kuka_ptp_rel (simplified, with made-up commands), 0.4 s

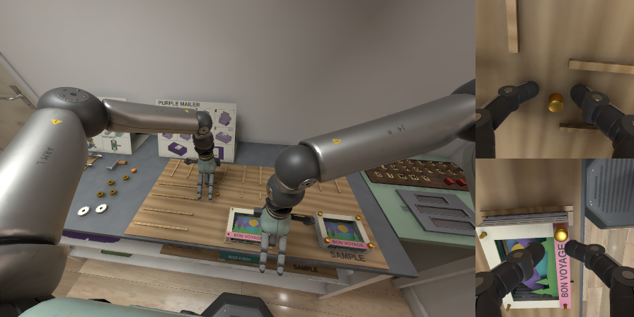R joints 112 21 -108 134 -70 7 22, 352 -66 96, 3 0 -100, -100 0 -3, 17, tips 0 -18 145, 23 103 129, 0 17 146, -23 102 130. L joints 104 26 -124 86 -63 15 -30, 587 186 27, -1 -1 -100, 100 0 -1, 28, tips 0 24 145, 23 -103 129, 0 -22 146, -23 -103 129. Torso joints 671. Base. Camera 138 10 603, 72 8 -69, 11 -99 0

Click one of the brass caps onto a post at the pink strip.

R: PTP_REL {A1 -0.40, A2 -0.01, A3 -0.19, A4 0.69, A5 0.06, A6 -0.74, A7 0.60}
R: GRIP(8.6)
R: SET_thumb({thumb_x 0.0, thumb_y 5.4, thumb_z -0.1})
R: SET_middle({middle_x 0.0, middle_y -5.3, middle_z -0.2})
L: GRIP(26.2)
L: SET_thumb({thumb_x 0.0, thumb_y -1.7, thumb_z 0.1})
